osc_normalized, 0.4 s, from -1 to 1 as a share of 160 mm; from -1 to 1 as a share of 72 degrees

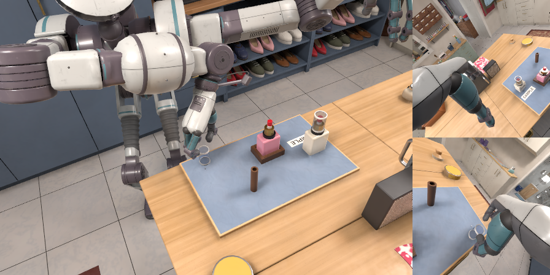R 515 226 951, 2 -3 -100, 77 -63 4, 27, tips 24 25 133, 25 91 135, 9 54 93. L 456 699 1233, 0 0 -100, -100 0 0, 119, tips 21 14 152, 30 -130 154, 6 -130 154. Camera 1145 214 1606, -71 3 -70, 13 99 -8

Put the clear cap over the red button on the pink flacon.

[0.005, -0.007, -0.106, 0.003, -0.006, -0.007, 0.55, 0.000, 0.000, 0.000, 0.000, 0.000, 0.000, 0.000, 0.000, 0.000, 0.000, 0.000, 0.000, 0.000, 0.000, 0.000, -1.00, 0.000, 0.000, 0.000, 0.000, 0.000, 0.000, 0.000, 0.000, 0.000]
